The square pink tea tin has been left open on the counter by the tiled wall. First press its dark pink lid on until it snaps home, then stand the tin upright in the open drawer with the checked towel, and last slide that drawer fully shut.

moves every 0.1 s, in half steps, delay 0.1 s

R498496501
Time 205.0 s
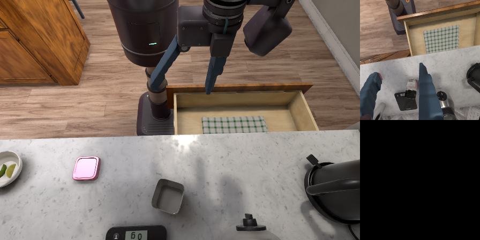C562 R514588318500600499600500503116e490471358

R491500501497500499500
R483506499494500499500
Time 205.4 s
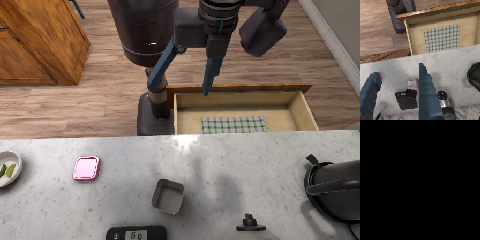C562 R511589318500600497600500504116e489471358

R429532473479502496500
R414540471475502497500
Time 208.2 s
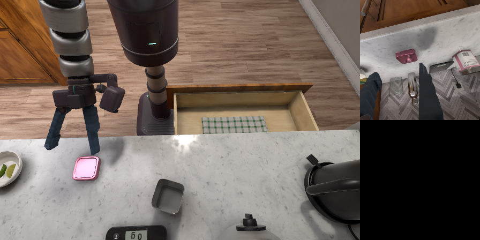C562 R432629289506567426600494503116e443520347

R503504493500500500491
R503512486500500500488
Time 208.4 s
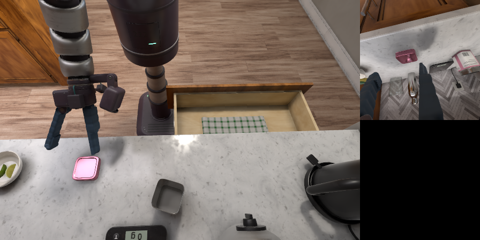C562 R432630289506567426600494503116e444520347

R504520476
R504530469
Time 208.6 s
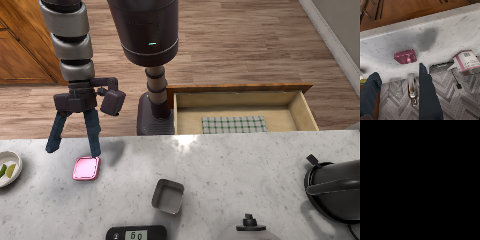C562 R432632287507567426600494503116e443522346

R503540467
R503542470
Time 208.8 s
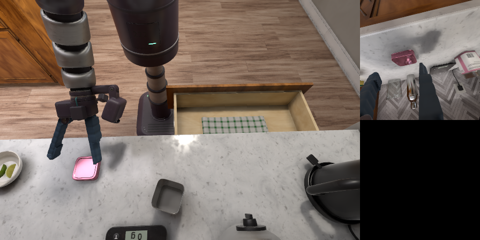C562 R433636283507567426600494503116e443525344

R501534478
R500528488
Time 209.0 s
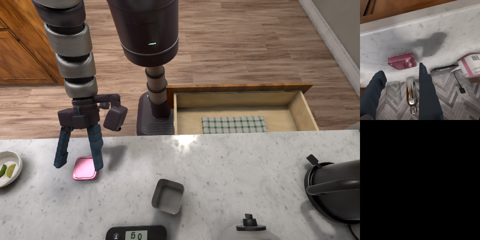C562 R433640279507567426600494503104e442529342

R500518496
R499510503
